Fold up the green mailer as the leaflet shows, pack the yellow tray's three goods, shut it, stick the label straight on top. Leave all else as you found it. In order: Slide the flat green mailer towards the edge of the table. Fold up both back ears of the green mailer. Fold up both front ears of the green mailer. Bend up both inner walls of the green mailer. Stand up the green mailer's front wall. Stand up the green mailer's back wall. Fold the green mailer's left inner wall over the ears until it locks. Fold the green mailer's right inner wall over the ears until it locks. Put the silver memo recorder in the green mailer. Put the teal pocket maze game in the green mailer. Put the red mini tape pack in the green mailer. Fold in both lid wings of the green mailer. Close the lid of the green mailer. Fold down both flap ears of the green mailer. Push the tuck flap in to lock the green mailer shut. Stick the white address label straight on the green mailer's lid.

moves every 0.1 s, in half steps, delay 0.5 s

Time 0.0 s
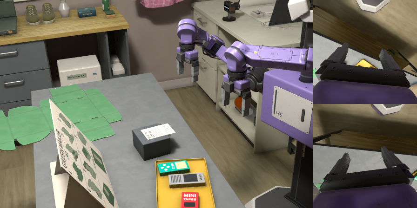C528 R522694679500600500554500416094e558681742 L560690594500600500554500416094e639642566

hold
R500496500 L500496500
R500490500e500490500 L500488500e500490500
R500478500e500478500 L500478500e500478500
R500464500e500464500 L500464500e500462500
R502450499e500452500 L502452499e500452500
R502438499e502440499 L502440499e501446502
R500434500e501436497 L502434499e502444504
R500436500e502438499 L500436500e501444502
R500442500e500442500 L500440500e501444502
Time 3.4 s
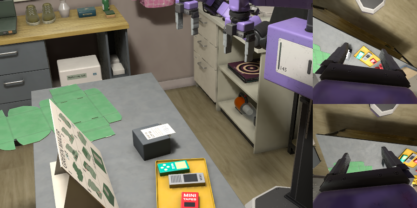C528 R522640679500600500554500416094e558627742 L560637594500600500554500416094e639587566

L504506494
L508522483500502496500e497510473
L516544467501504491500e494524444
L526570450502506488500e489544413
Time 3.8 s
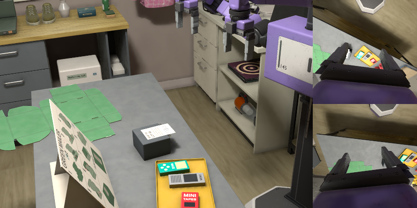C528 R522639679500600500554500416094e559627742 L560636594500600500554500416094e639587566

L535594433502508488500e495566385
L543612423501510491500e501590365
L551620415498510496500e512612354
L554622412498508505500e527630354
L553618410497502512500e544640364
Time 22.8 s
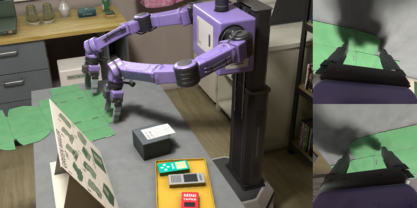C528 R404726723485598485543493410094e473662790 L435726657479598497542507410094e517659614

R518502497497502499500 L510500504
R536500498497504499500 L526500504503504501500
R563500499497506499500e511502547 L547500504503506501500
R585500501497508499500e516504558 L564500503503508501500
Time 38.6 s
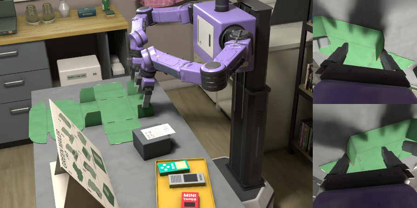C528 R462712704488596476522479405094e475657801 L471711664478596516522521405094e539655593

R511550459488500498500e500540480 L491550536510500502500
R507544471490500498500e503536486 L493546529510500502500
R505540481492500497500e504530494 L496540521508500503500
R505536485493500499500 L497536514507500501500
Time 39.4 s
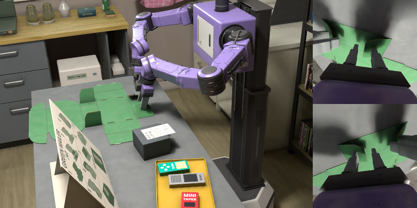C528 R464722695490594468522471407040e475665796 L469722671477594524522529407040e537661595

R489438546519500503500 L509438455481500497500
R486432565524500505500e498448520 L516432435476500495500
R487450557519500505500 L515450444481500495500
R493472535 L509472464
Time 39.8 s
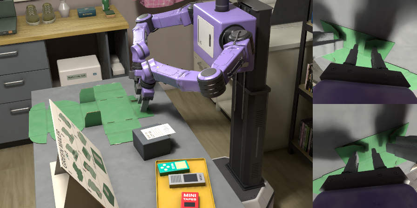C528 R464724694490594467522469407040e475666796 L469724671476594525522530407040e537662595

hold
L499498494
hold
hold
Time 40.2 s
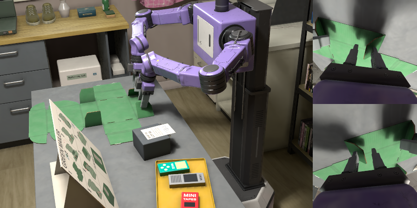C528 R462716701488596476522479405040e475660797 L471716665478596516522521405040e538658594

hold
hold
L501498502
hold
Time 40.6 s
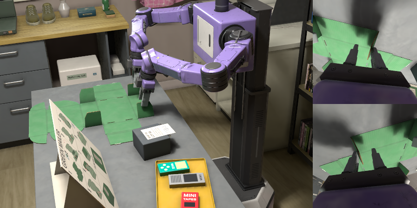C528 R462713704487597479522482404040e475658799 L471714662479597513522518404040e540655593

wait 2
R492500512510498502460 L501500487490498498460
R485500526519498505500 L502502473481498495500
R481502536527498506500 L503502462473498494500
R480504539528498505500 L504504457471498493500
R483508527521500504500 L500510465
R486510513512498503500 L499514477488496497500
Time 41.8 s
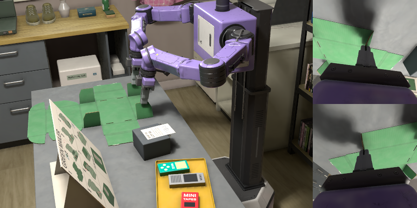C528 R459713710484599493524497403002e474653797 L472712656482598498522502403002e537651594

R492510512 L496518506e493512505
R494510522 L498518516e490510507
R494510531 L499518524e485514511
R495510535 L503518532502496499500
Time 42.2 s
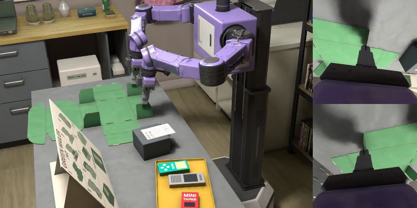C528 R459713710484599494524498403002e474653796 L473711655482598496523500403002e537651594

R499508538505496502500 L504518535
R500508537e509506522 L508516534
R500506537 L507516532
R499506533 L505516528
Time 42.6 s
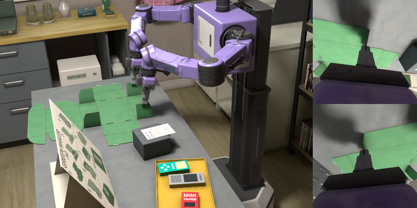C528 R459713711484599493523497403003e474653799 L473712656483598495523499403002e536651595

R498506527 L503516523502496499500
hold
hold
hold
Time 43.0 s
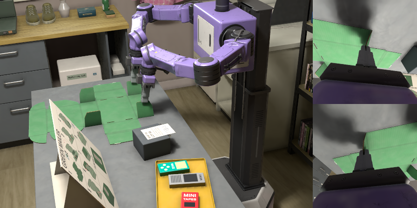C528 R459713716484598493524497403003e476653802 L473712661483598494524499403002e533651597

R497506508 L501514502
hold
R498504510 L502508504
R498496512 L502498506
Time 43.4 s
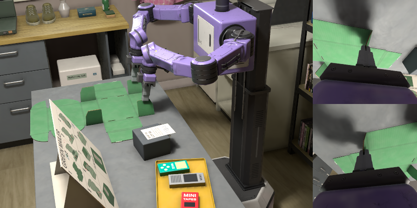C528 R459713718484598493524497403003e477654806 L474712664483598494524498403002e531651599

R499494513 L503494507
R499494509 L502494504
R500496504503498501500
hold
hold
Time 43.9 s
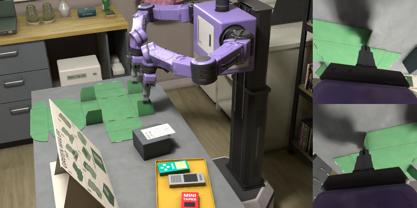C528 R459713719484599494525498403003e477654806 L474712664483598495525499403002e531651599

hold
R502500499501500502540 L502500499500500500540
R502500499501500502540 L502500499500500500540
R502500499501500502540 L502500499500500500540
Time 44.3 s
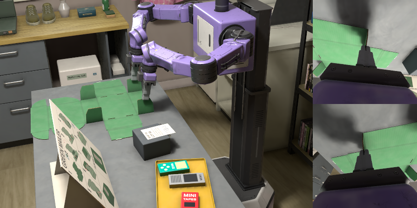C528 R459712720484599495525500403002e477653806 L474711665483598495525500403002e531650599

R500500500500500500540 L500500500500500500540
R499500503500500500540 L498500501500500500540
R499500503500500500516 L498500501500500500521
hold
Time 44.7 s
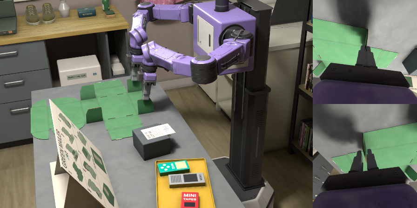C528 R459712720484599496525500403032e477653806 L474711665483598495525500403020e531650599

hold
R495502498498500501500 L495502498
R461506495491500499500 L464508483506500504500
R421514494485500500500e507526510 L430518462514500507500e515530489
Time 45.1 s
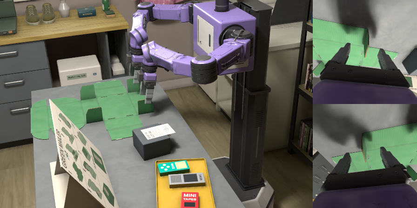C528 R459712720483599496525500403094e477652806 L474711665483598495525500403094e531650598

R390520503481502502500e510532513 L406524442517500510500e517540489
R381526516481502502500e512534519 L403528424516500513500e524540485
R391528544487502505500e519526529 L425532406e531530480
R407530572494500507500e523520540 L453532390502500510500e542522476
R419532595499500509500e529514548 L474532376497500508500e549516473
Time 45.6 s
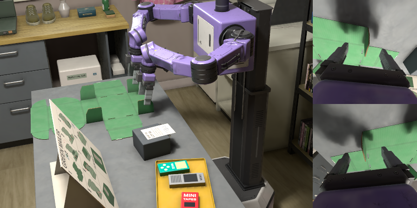C528 R457712720483598493525498403094e477653806 L472711663482598497525501403094e531650599

R426532603503500507500e531510548 L485534374494498507500e549512473
R432534601503500507500e529508542 L489534377493498505500e544508477
R438538589505500507500e525510533 L490538389493498503500e536510483
R459540561 L492540425494500502500e522512491
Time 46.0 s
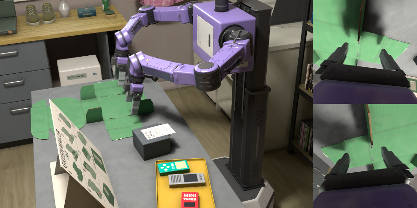C528 R439716723482597485525490404094e479658808 L457716652477597505525510404094e534656597

R478542529 L495542463e506516499
R496532500 L495532498496500502500
R504518483503500501500 L494518516
R504504483505500502500 L496504517496500500500
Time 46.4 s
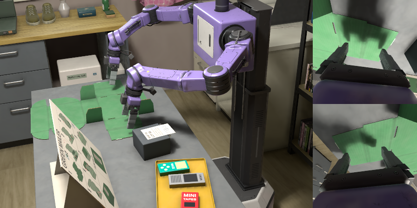C528 R426722740478597486525492404094e484660817 L454722630474597501525508404094e543658592

R503498486508500503500 L495498515493500499500
R501488491517500504500 L497488508482500494500
R502474488522500506500 L498474510475500493500
R506452482512500503500 L496452517486500497500
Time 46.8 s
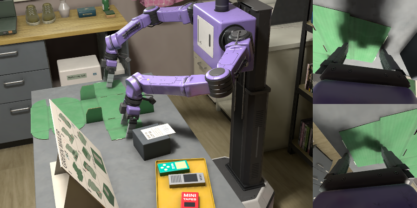C528 R423727743477597488525494403094e485661817 L454727626473596499525506403094e543660592

R508436473494500501500 L495436528505500502500
R512426458476500495500e503484507 L490426543525500507500e506482493
R517426443466500493500e504490509 L487426557534502509500e508490494
R522438428463500490500e500498500 L483440572536502509500e500500500
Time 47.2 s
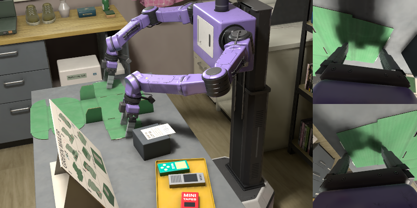C528 R423727742475597494525500403094e483661815 L453727627475597493525500403094e541660593

R523458421465498489500 L482458580536502509500
R518482436472498490500 L484482565528500505500
R512500458
hold
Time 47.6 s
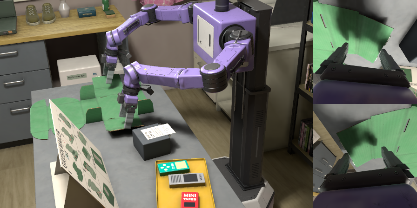C528 R424715738475596492525498403094e482657814 L452715631474596495525502403094e540656593

R505516485 L497516514
hold
hold
R502518495494502496500 L499516507
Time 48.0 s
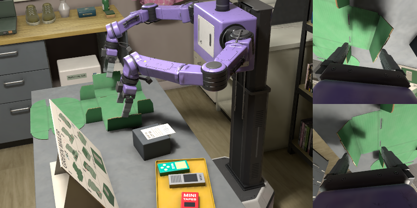C528 R426708730478595479525485404094e481656813 L450708639470595507524515404094e539655594

R499508507499502498500 L503506492503500497500
R494502527506502498500 L507500475496500495500
R488520553511500500500 L514520446490500496500
R482546575514500503500 L520546424485500495500
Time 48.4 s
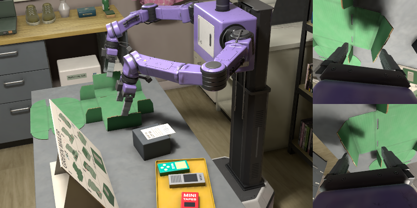C528 R427708729478595478525484405094e481656813 L450708640470595508524516404094e538655594

R481576578512500503500e521524528 L522578423488498497500e533524486
R485594563e519534520 L517594438e526532489
R494576527500500500500 L508578473500500500500e516530496
R501540493493500499500 L498540505505500502500e504518500
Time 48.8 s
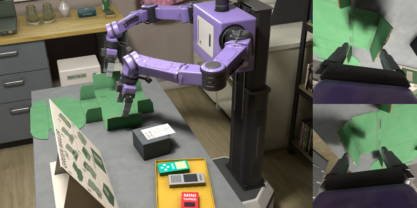C528 R426709732478596482525487404094e482656814 L450709637472596506524513404094e539654593

R509486466486500497500 L493486534513500505500e500500500
R514444451481500495500 L489444550518500506500e493492503
R519428431481500495500 L484428570519500505500
R521434422483500496500 L482434580517500504500
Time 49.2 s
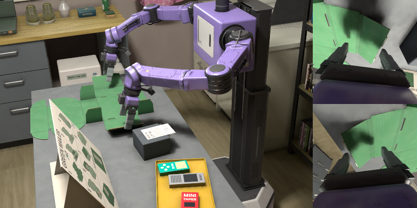C528 R424720742477596486525492403094e484658817 L453720627473596501525507404094e543657592

R516458437 L484458563
R510478461495500498500 L490478539
hold
hold
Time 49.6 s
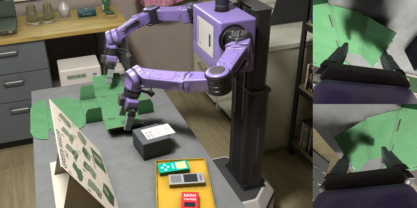C528 R425716736479595478525484405094e484659817 L452716633471595508525516404094e543658592

R501500497
hold
R505500481e493506488 L495500519503500501500
R513500449496500500500e483508470 L487500551504500500500
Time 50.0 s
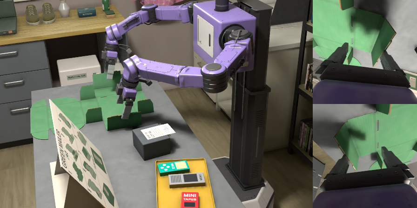C528 R427711728480595474524479405094e482657814 L450711641470595512525520405094e539656593

R519510422493500499500e477516456 L479508578507500501500
R523528412490500498500e477522451 L477528588510500502500
R519544422490500498500e485530459 L478544577510500502500
R513550444 L487550556
R509548464493500499500 L491548536505500502500
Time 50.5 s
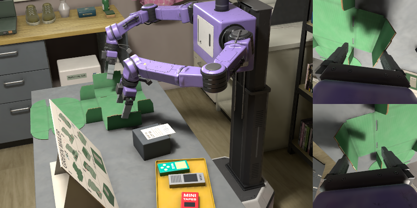C528 R427711727480595474525479405094e481657812 L449711643470594513525521405094e538657594

R509546475 L494546527505500502500
R503518492500500500500 L498516510500500500500
R497468514507500501500 L503468488493500499500e497486499
R493424534517500504500 L509424466483500496500e499462494
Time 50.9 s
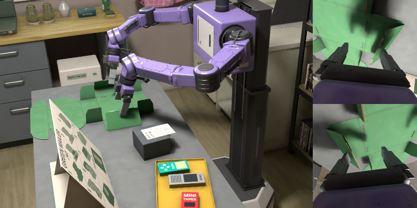C528 R430714715481594471525476406094e478660806 L446714654469594516525524406094e533658598

R489400546525500507500 L513402453476500495500e499450494
R491412541522500506500 L512412458476500495500
R492442527517500504500 L508440473
L503472486492500497500
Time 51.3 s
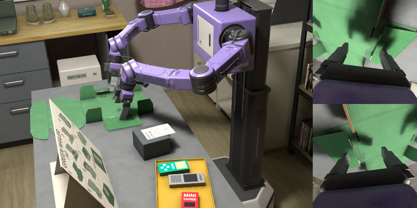C528 R432721710481593469524474407094e477663803 L445721659469593518524526407094e530661600

hold
hold
hold
hold
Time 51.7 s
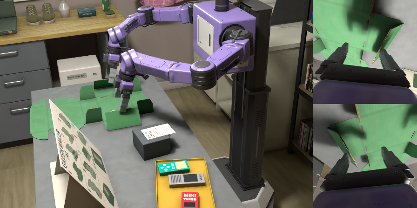C528 R430707717479595479525485404094e477654804 L447707653471595507525515404094e531653599

R495538487506500499500e492520475 L544502516497500497460
R489576474514500498500e483528449 L583508532495500493460
R484610461521500498500e478544422 L619512545492500491460
R483614459523500497500 L631514549491500489460
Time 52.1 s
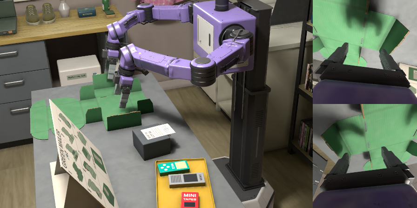C528 R429705718478596482525488404094e476653804 L447705651472596505525512404094e530652599

R487594471 L637512552491500489460
R493568483 L639514552491500489479e517484489
R498544494 L636520553491500489500e507494495
R500534500501498502500 L624534547493500488500
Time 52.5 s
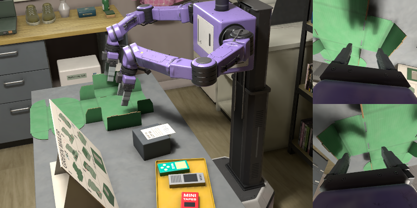C528 R429709716479597485525490404094e475655801 L452705653473596504525511404058e532652598

R500530500 L583568532
R500530500 L537592515
R500532500 L489564500498500496500e490532507
L457510490
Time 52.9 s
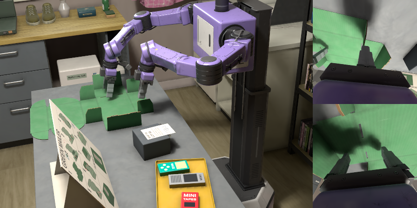C528 R426726711481598494525499403094e473661789 L475707662478598499525504403000e536649595

L432460483
R500532500 L416438477
L399442471e478478514
L384456467e472488521
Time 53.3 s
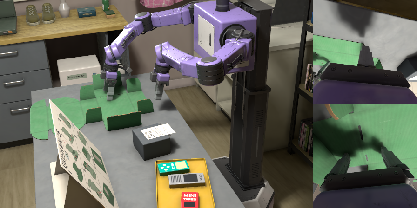C528 R426728711479598494525500403094e473662789 L488717667482598496526500403000e535653596

L377480465e466502527
R500532500 L379500465e463510531
L392514470e465512530
R500532500500498500500 L407516474e470516528
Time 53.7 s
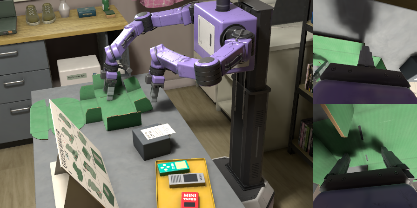C528 R426728711479598494525500403094e473662789 L481714666483598495525500403000e533651597

R498536501498498512500 L437512484e480512519
R498540501495498524500 L461510490e489510511
R498544501494498533500e513526529 Le496502502
R498550501493498535500 L483504496499500503500
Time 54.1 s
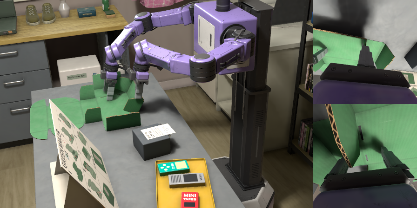C528 R426728711479598494525500403094e473662789 L462709660484599495525500403000e527650602

R498552501496498526500 L459484491498500510500
L428464483495500519500
R497554499 L401460477493500525500e483492516
Re503522497 L386468472493500525500e476502525
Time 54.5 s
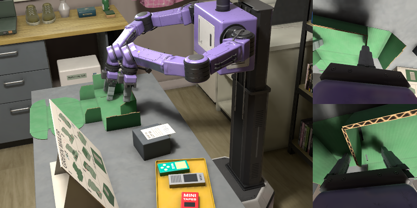C528 R427727711473596493525500403094e473662790 L453709658483598495525500403000e524652605

R498554501 L376488470494500522500e466512538
L371504468496500517500e461516547
L370516466497500514500e460520554
L370520464497500514500e457520562
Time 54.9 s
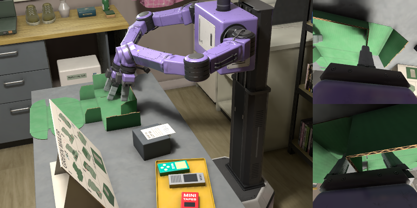C528 R427727711458590489525500403094e474663795 L449707657479598494525500403000e523651605

L370520464497500514500e456518571
L377522465497500514500e455518578
L409518476498500510500e467510562
hold
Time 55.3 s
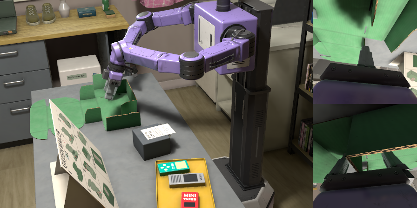C528 R427727711459591489525500403094e474663795 L432703653467594491526500403000e519651611

hold
hold
L490508496
L490508498500500500500
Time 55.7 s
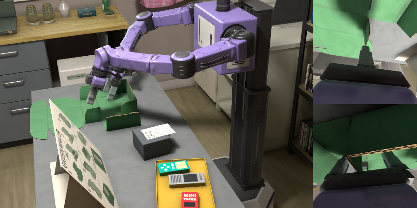C528 R427727711459591489525500403094e474663795 L413705647460591490526500403000e511654622

hold
L486520497499500503500
L476542495498502505500
L469564494497502508500
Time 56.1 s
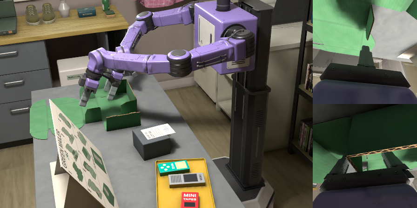C528 R427727711459591489525500403094e474663795 L407706646457590489526500403000e509655626

L464576491498502510500
L472568495498502505500
L491552499500502496500
L510524504505500485500
L527498508506500478500e499500498
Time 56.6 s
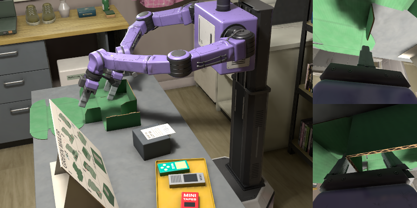C528 R427727711459591489525500403094e474663795 L406708645456589488525500403000e509657627

L530478509505500485500e511490474
L532470508501500502500e525490442
L532472508495500519500e538490421
L534472507491500534500
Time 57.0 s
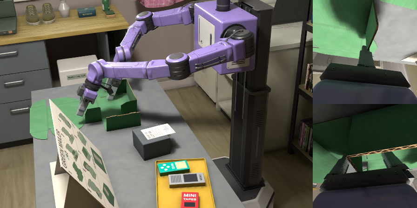C528 R427727711459591489525500403094e474663795 L403717645453587488524500403000e508660630

L534472509488500542500
L538474512489500546500
L546476517491502541500
R496554502 L559482521496502526500e549500442
